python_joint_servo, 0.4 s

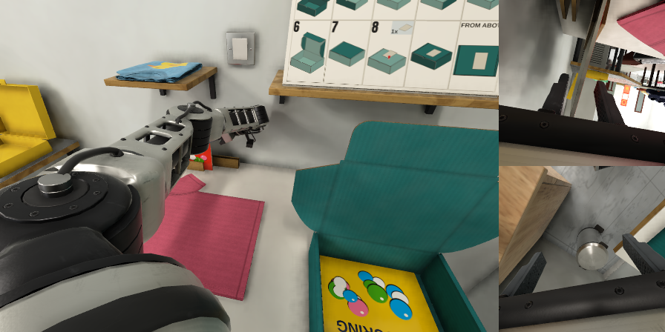R joints 67 71 -64 134 -93 98 -118, 312 -255 928, 0 0 -100, 0 100 0, 110. L joints 76 53 -92 37 -141 101 -66, 389 694 919, -53 70 -47, -79 -61 -2, 38. Torso joints 380. Base. Head 52 35. Camera 94 69 1271, 50 65 -57, 79 -62 0
right.servo_j([1.163, 1.232, -1.111, 2.345, -1.615, 1.715, -2.063])
right.gripper.move(0.110)
left.servo_j([1.332, 0.930, -1.611, 0.651, -2.469, 1.756, -1.149])
left.gripper.move(0.038)
torso.move(0.380)
base.move(0.000, 0.000, 0.000)
head.move(0.907, 0.611)

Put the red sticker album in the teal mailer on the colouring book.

left.servo_j([1.329, 0.940, -1.611, 0.666, -2.469, 1.756, -1.145])
head.move(0.905, 0.611)
